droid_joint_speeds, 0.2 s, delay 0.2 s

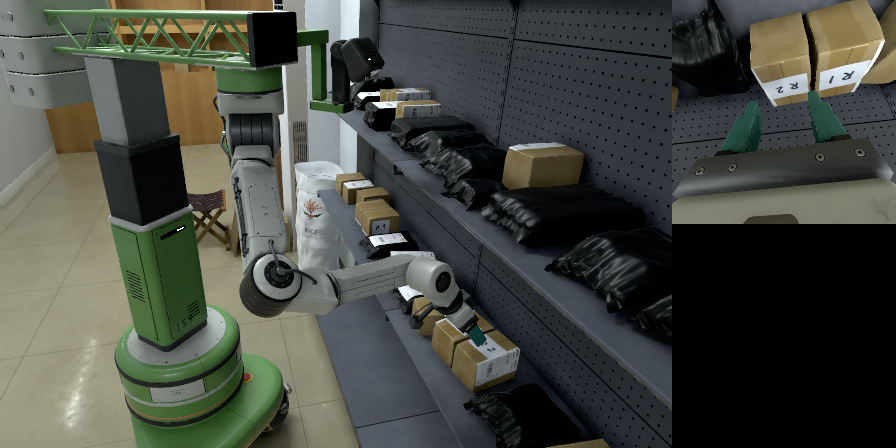R joints 53 59 -113 111 43 -48 17, 835 138 164, 34 47 -81, -81 59 1, 58. Torso joints 423. Camera 1021 -780 867, -47 77 -43, 85 52 0

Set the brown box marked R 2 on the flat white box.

[-0.01, 0.00, 0.01, -0.01, 0.01, 0.01, -0.01, 0.38, 0.000]
